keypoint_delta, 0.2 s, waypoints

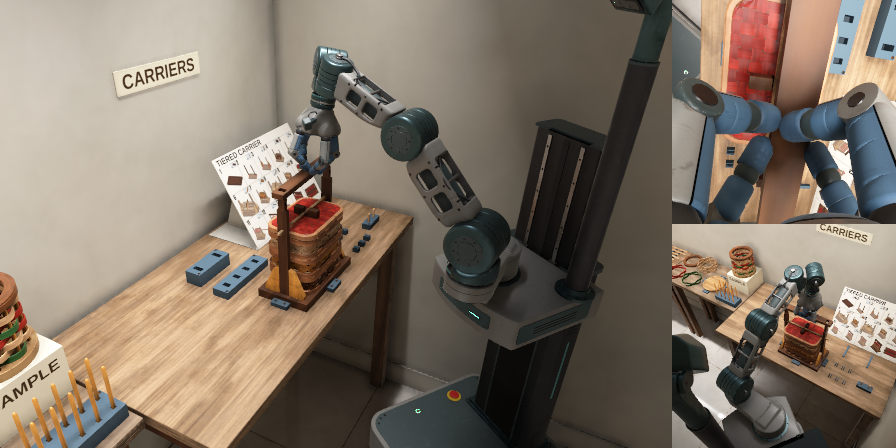R -54 510 1199, -18 98 -7, -47 -2 88, 33, tips 0 -16 150, 9 0 147, 0 36 157, -25 0 155. Base. Camera 1646, 1 49 87, 100 -2 0

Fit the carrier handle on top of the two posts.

R503503501486498510500498485t500501500i500500500m500468485r522501489 B500500500
